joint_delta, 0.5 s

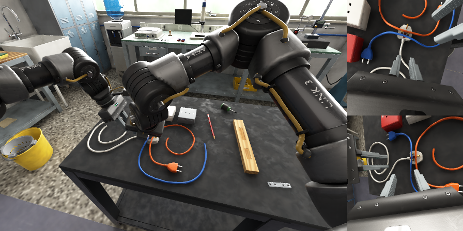R joints 115 3 -105 115 -70 -14 42, 516 7 118, 50 14 -85, -25 -92 -30, 48. L joints 102 13 -105 68 -68 36 -143, 599 68 88, -16 -38 -91, -92 40 0, 22. Torso joints 627. Base. Head -13 40. Camera 133 -19 514, 74 -17 -65, -23 -97 0

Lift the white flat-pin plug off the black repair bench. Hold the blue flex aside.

R516439447474504573606500 L512429448427514555462500 B500500500
